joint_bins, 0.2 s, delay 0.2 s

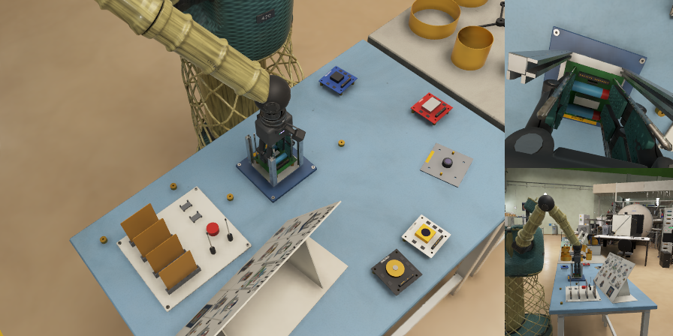R joints 143 30 24 128 -63 -43 49, 574 -191 954, 0 0 -100, 18 -98 0, 49. Torso joints 634. Base. Camera 1289 -560 2056, -53 22 -82, 49 87 -8

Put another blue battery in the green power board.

128 128 128 128 128 128 128 145 128 128 128 128
